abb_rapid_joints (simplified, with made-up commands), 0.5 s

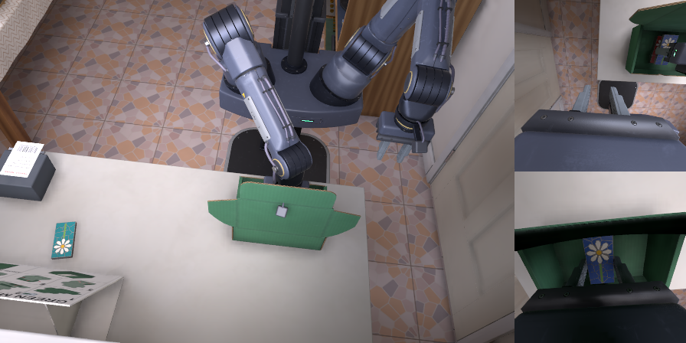R joints -21 57 5 76 -27 59 40, 533 0 826, 1 0 -100, 0 -100 0, 49. L joints -24 19 -22 88 -14 77 5, 461 233 1019, -1 0 -100, -3 -100 0, 36. Torso joints 450. Base. Camera 1084 -56 1790, -57 -2 -82, -11 99 5
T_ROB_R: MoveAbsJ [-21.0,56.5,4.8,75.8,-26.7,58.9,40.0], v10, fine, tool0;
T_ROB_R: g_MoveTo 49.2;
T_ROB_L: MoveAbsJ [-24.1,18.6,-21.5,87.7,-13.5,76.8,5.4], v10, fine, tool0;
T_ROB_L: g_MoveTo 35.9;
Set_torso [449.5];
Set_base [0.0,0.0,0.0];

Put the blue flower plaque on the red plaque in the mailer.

T_ROB_R: MoveAbsJ [-20.4,59.1,4.0,76.3,-27.3,55.7,40.3], v60, fine, tool0;
T_ROB_R: g_MoveTo 66.2;
T_ROB_L: MoveAbsJ [-24.1,18.7,-21.5,87.7,-13.5,76.8,5.3], v10, fine, tool0;
Set_base [0.2,-0.2,0.0];
